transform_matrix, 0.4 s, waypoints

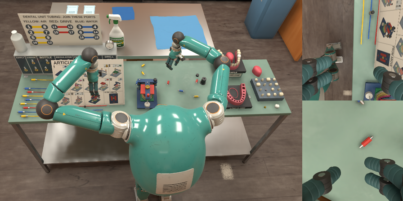R 553 -164 145, 0 0 -100, -52 85 0, 31, tips 0 -24 145, 12 23 147, -12 23 147. L 287 334 310, 0 0 -100, 99 -13 0, 53, tips 0 36 145, 12 -34 147, -12 -35 147. Base. Camera -597 254 1387, 57 -15 -81, -17 -98 6
right matrix: -0.852 -0.524 -0.001 0.553 -0.524 0.852 -0.002 -0.164 0.002 -0.001 -1.000 0.145; gripper: 0.031; thumb: 0.000 -0.024 0.145; index: 0.012 0.023 0.147; middle: -0.012 0.023 0.147
left matrix: 0.126 0.992 -0.002 0.287 0.992 -0.126 -0.001 0.334 -0.001 -0.002 -1.000 0.310; gripper: 0.053; thumb: 0.000 0.036 0.145; index: 0.012 -0.034 0.147; middle: -0.012 -0.035 0.147
base: 0.000 0.000 0.000

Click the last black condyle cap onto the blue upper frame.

right matrix: -0.986 -0.169 0.000 0.559 -0.169 0.986 -0.003 -0.242 0.000 -0.003 -1.000 0.112; gripper: 0.032; index: 0.012 0.024 0.147; middle: -0.012 0.023 0.146
left matrix: 0.126 0.992 -0.001 0.287 0.992 -0.126 -0.001 0.334 -0.002 -0.001 -1.000 0.310; index: 0.012 -0.035 0.147
